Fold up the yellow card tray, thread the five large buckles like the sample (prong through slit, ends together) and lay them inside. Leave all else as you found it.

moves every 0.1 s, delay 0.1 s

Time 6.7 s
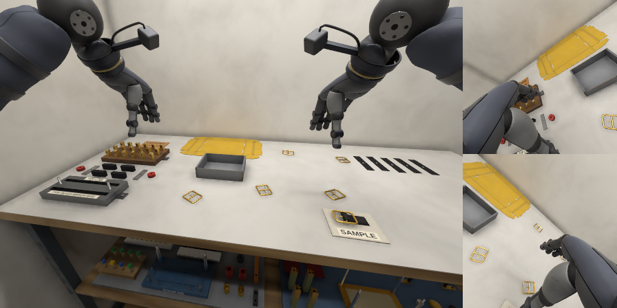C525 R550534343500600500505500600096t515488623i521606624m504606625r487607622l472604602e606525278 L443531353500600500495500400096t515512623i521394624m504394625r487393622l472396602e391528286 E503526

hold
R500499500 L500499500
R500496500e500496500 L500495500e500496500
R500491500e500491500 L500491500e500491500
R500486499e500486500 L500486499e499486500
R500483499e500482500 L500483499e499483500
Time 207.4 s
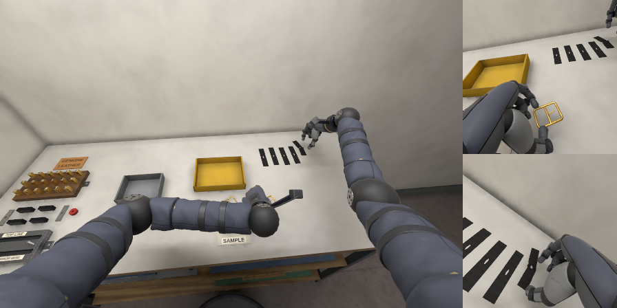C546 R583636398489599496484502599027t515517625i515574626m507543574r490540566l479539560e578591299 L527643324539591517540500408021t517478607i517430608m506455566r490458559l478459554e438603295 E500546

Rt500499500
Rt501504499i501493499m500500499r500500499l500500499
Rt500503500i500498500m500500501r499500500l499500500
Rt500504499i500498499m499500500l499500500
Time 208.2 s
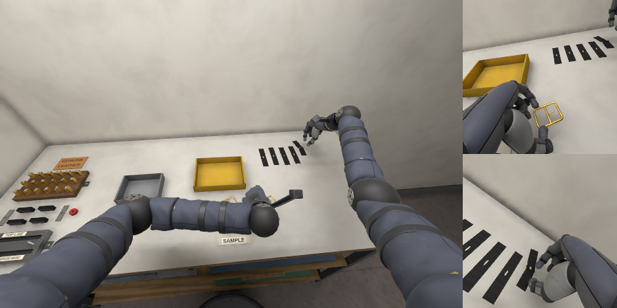C546 R583635398489599496484503599009t515528624i516562625m507543573r490540565l478539559e578591299 L527643324539591517540500408021t517478607i517430608m506455566r490458559l478459554e438603295 E500546

R500502500t500502500i500499500
R501515500500503500500i500501500
R501527500501505500500t500505499i500495499r500500499
R501530500501504500500t500503500i500498500r499500500
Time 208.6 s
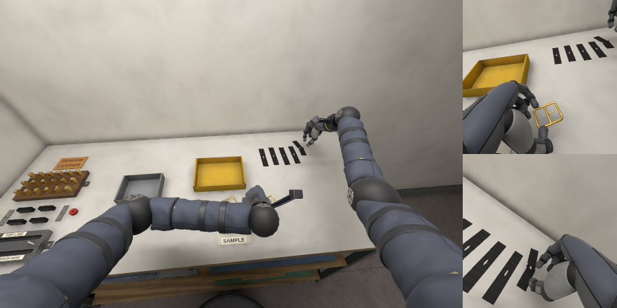C546 R583638398489599496486503599009t515529624i515563625m507543574r490540566l479539559e578591299 L527643324539591517540500408021t517478607i517430608m506455566r490458559l478459554e438603295 E500546

R501525500t500502500r499500500
R500517500t501506499i501495499m500500498r500501498l500500499
R500511500t499500500i500499500m499500500r501500500l500500501
R500508500t500503499i500496499m500500499r501500500l501500500
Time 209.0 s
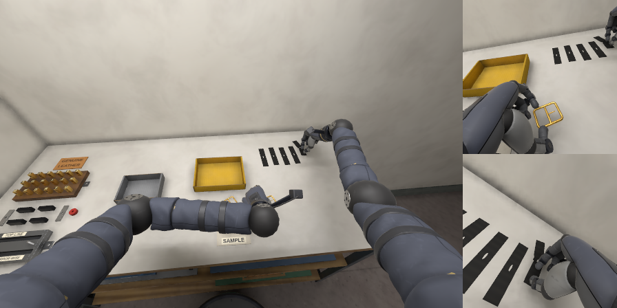C546 R583649398489599497489502599003t516533624i516560625m507543574r490540565l479539559e577592299 L527643324539591517540500408021t517478607i517430608m506455566r490458559l478459554e438603295 E500546

R500506500t499498501i499503501m500500501r500500501l500500501
R499504498t500498501m500500501
R500503496i500504501
R501504492i499504501
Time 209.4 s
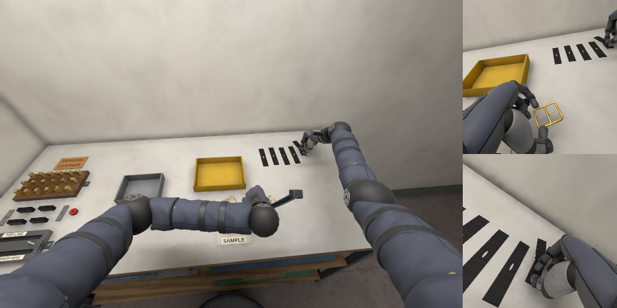C546 R583650398489599498489501599001t515534624i516558625m506543574r490540566l478539560e576592299 L527643324539591517540500408021t517478607i517430608m506455566r490458559l478459554e438603296 E500546

R502504487t500498501
R503504480t500499500i500502500
R503505476
R503505475i500499500
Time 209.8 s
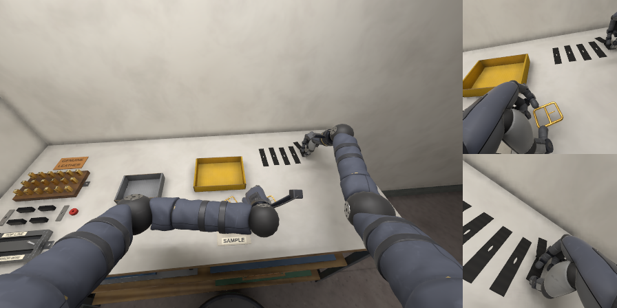C546 R584650394489599498490501599006t515532625i515563626m506543574r490540566l478539560e578600293 L527643324539591517540500408021t517478607i517430608m506455566r490458559l478459554e438603295 E500546

R503504477
R503505481i500497500
R502504486
R501503491i500496499
